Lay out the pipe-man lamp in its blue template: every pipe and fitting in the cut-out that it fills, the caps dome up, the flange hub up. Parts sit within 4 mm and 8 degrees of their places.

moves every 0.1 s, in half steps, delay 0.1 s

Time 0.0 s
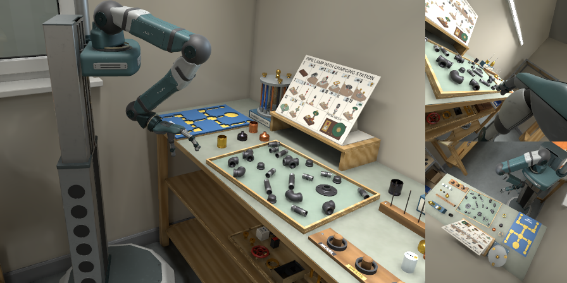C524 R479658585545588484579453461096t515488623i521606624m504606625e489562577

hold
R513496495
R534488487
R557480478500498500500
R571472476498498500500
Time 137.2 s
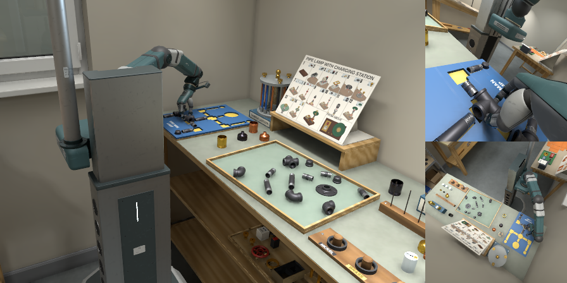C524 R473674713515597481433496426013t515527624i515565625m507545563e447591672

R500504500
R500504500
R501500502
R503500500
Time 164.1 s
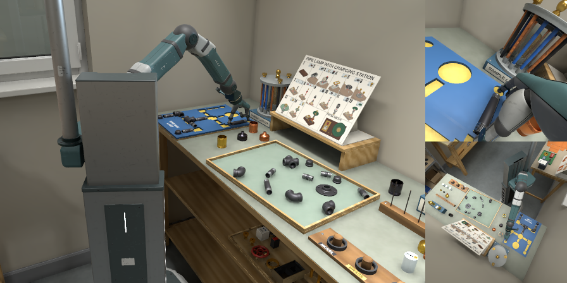C524 R539674710489598516586502550069t515490623i515604624m507544574e476563638

R504434478500504500500t500514500i500487500
R506440452502510501500t500511500i500489500
R513462424504516502500t500513500i500488500
R517484400504520502500t500515500i500488500
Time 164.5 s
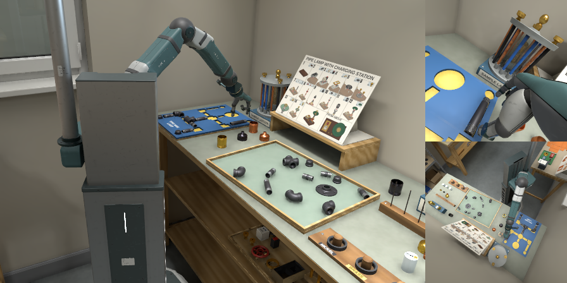C524 R539662705489598517588502548043t515507624i515588625m507544574e472555632

R520498390504522502500i500488500
R520500388504524502500t500501500i500497500
R519500388504524502500t501511498i501486498m500500498
R519500388504524500500t500502500i500496500m499500500
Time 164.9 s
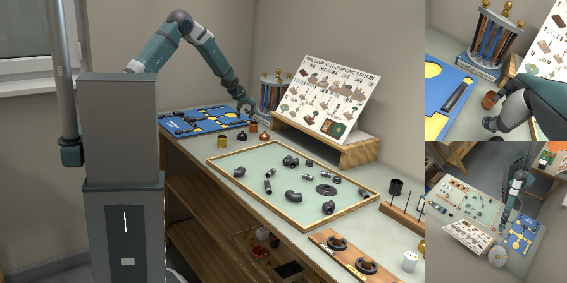C524 R543660684491597522594501533023t515521624i515574626m507544574e472547622

R519502388504526500500t500503499i500495499
R519502386504526502500t501513497i502486497m500500498
R521500387504526502500t500499500i500502500m500500501
R521500387503526499500i499505501m500500501
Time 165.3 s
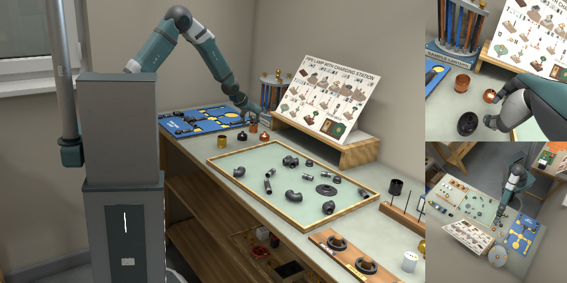C524 R547660660496596526599501514013t515527623i516566624m506544574e471543612

R519500386503528499500t499492502
R520500384504528500500
R519500386504530500500
R518500385504530500500
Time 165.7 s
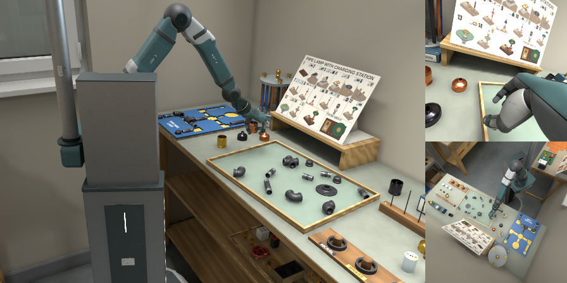C524 R551660637502595530600500494018t515524624i515570625m506544575e472540603

R518500385503528499500
R518500385503528499500
R519500386503530497500
R519500386503530497500
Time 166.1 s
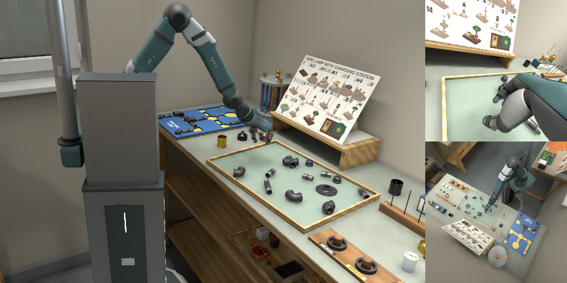C524 R555660614509594532596500473019t515523624i515570625m506544575e472540595

R516502389503528499500
R516502393503526499500
R514500403503524497500
R513500414502522496500
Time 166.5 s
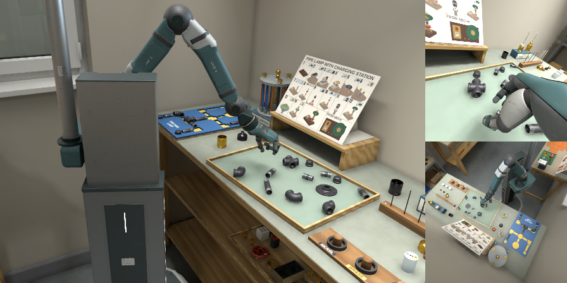C524 R559660592516593532589501454019t515523624i515570625m506544575e473540587

R510500425501518498500
R509500438501514498500
R504500462500508500500
R500500485
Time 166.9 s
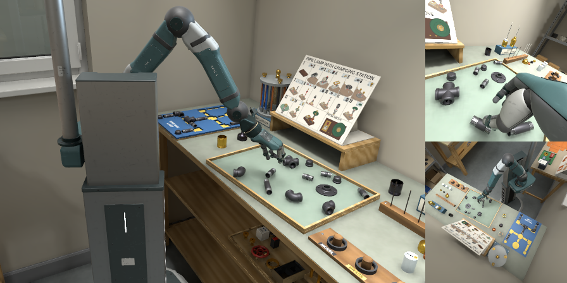C524 R562660577522592532582500442019t515523624i515570625m506544575e475541581

hold
hold
hold
hold
R495508515500498500500
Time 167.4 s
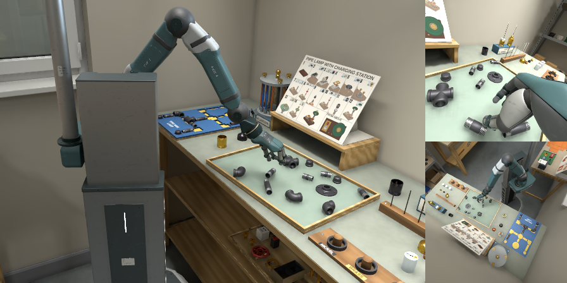C524 R562660575522592531581500441019t515523624i515570625m506544575e475541580

R492520532501494498500
R492536532
R494548522500496500500
R498548510
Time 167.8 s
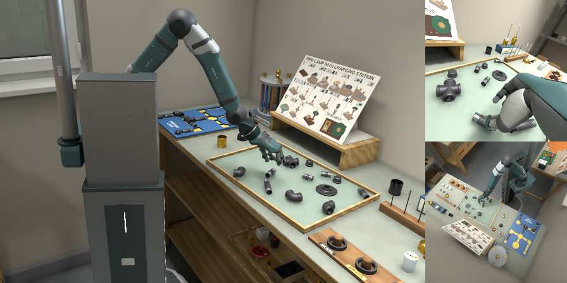C524 R561664579522592532583500443019t515523624i515570625m506544575e477543582

R498540504
R499532502
R500526500
R500514500
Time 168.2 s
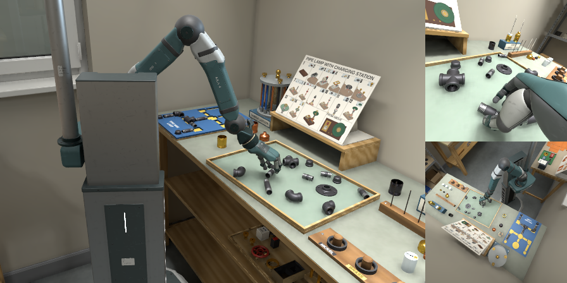C524 R560673580522592532583500444019t515523624i515570625m506544575e483548581

hold
hold
hold
Rt500506500i500496500
hold
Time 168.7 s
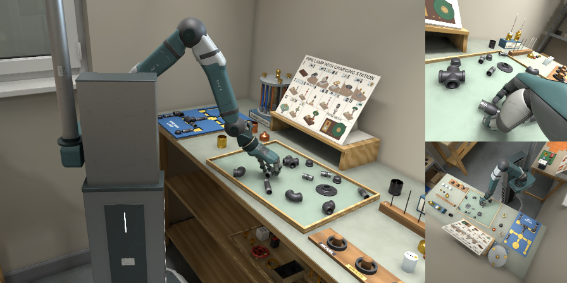C524 R560675581522592532583500444019t515523624i515570625m506544575e484549581

R500500500t500506500i500495500
Rt500505500i500495500
Rt500504500i500495500
Rt500504500i500495500
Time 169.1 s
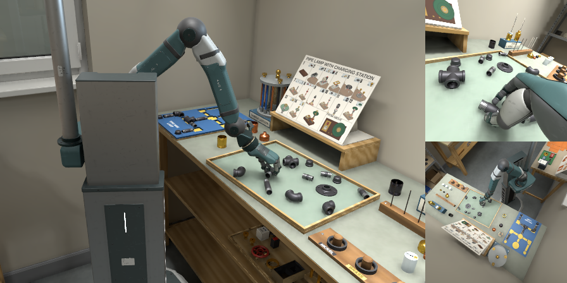C524 R560675580522592532583500444010t515530625i515565625m506544575e484549581

Rt500501500i500499500
Rt501506498i501494498m500500499
Rt501511496i502490496m500500497
Rt501513496i502487496
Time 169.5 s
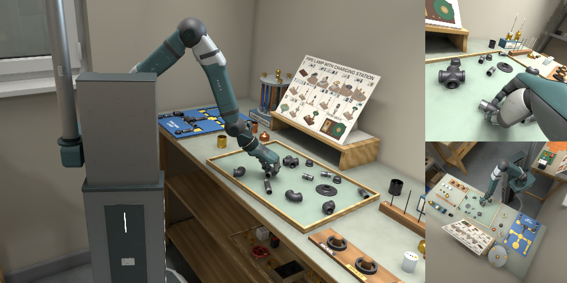C524 R560675580522592532583500444007t515532624i516563625m506544574e484549581

Ri501488496m500500497
Rm500500497
Rm500500497
Rm500500497
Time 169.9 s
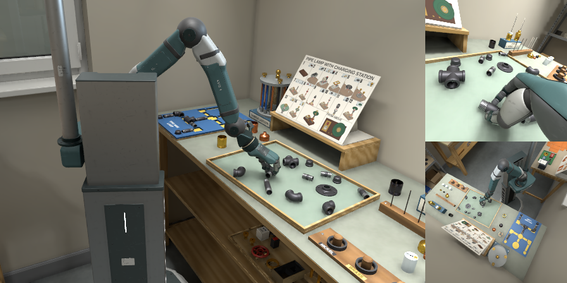C524 R560675580522592532583500444006t515532624i515562625m506544570e484549581

hold
R500496500m500500497
R500482500
R499464502m500500497
R497446507500498500500
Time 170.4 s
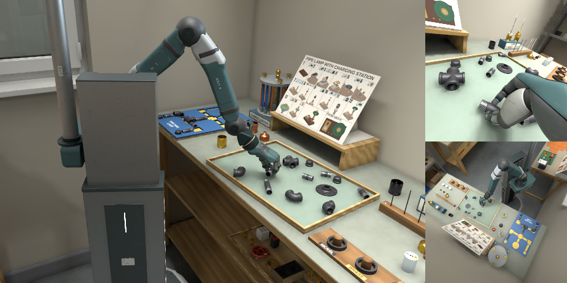C524 R561673580522592532583500444006t515532624i515562625m506544566e483548581

R493438519500496500500m500500497
R485448548500490500500
R474464576499482502500
R467482595499478502500
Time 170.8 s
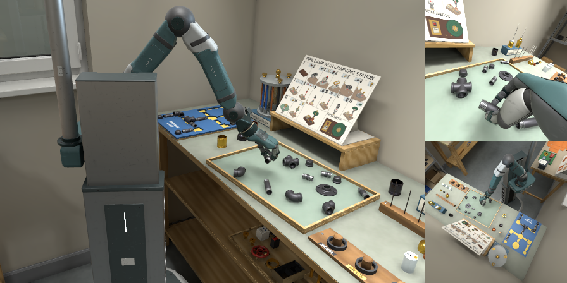C524 R558662587520592533586500449006t515532624i515562625m506544563e475541584

R466494603499476502500
R467500606499474502500
R466500608499474502500
R466498608500474500500
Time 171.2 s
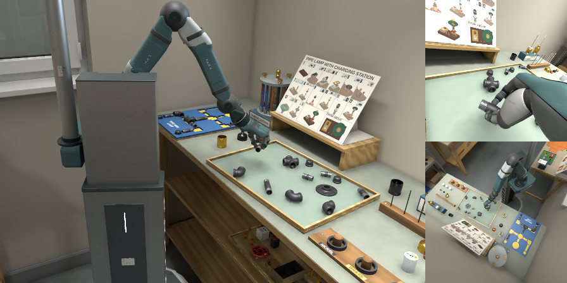C524 R551660608513593535594500465006t515532624i515562625m506544563e470538591

R464500607500474500500
R464500607500472500500
R465500609499472502500
R465500609499472502500
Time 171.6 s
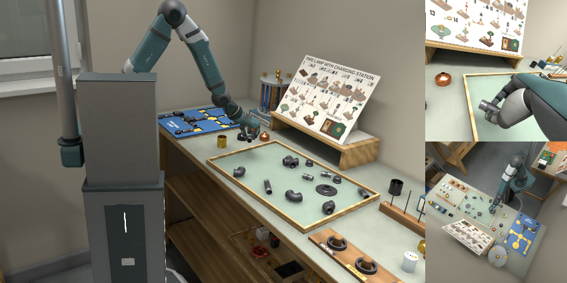C524 R543660629506593535599500483006t515532624i515562625m506544563e467537599

R463500609500472500500
R463500609500474500500
R463500609500474500500
R463500609500474500500
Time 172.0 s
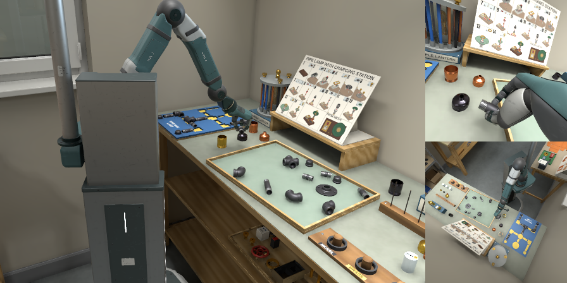C524 R535660651499594535600500503006t515532624i515562625m506544563e465538607

R463498609500474500500
R463498609497474501500
R463500609498474499500
R462500608500476500500
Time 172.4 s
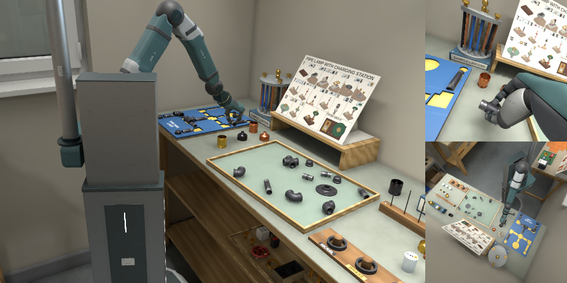C524 R528660673492594532598501522006t515532624i515562625m506544563e464539615

R462500606500478500500
R464498602500478500500
R467500597500480500500
R468500589500482500500
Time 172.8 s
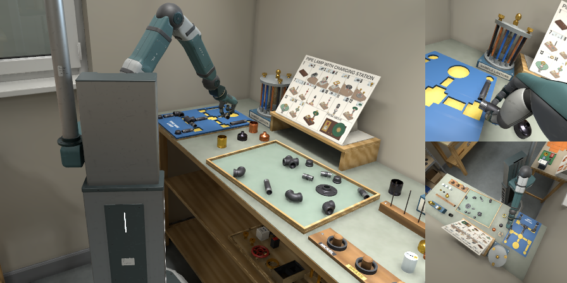C524 R520660694488595529593500538006t515532624i515562625m506544563e463543624

R471500577500486500500
R474498565500488500500
R479498554500490500500
R487498534500494500500
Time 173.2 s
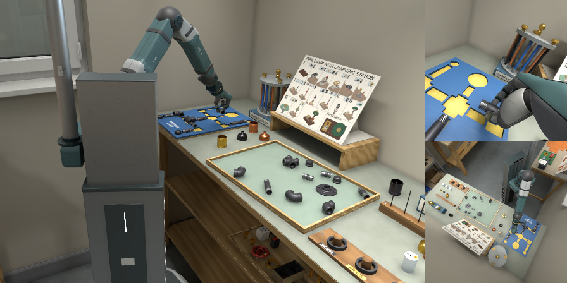C524 R515660709484595527588501547006t515532624i515562625m506544563e461546631

R494500513
hold
hold
R498524499
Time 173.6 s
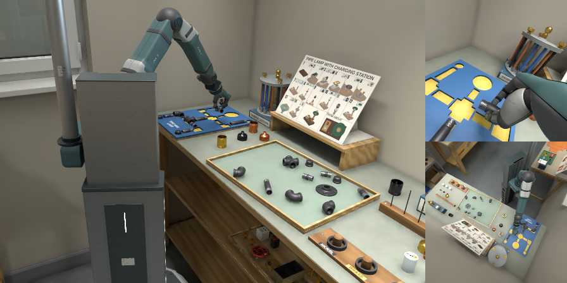C524 R513660712484595527587501549006t515532624i515562625m506544563e461548633

R500546500503500499500
R500554500
R500546500
R500536500500500500500
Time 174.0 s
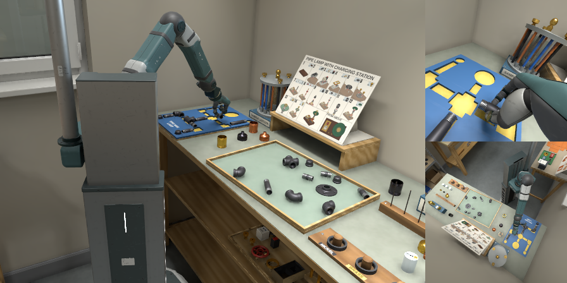C524 R513669712484595528587500549006t515532624i515562625m506544563e464551636

R500526500
R500514500
R498506499
R498500504
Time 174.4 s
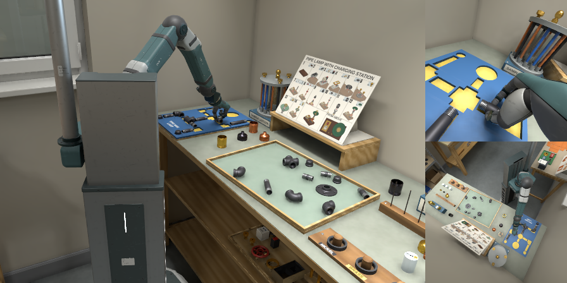C524 R513674712484595528587500549006t515532624i515562625m506544563e465555639

R497500505
hold
R499500502
hold
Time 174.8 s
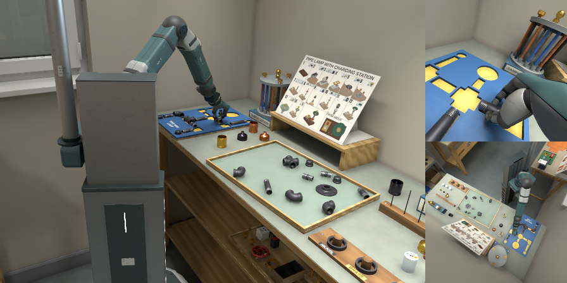C524 R513674713484595528587500549006t515532624i515562625m506544563e465555639

R499502502
hold
hold
hold
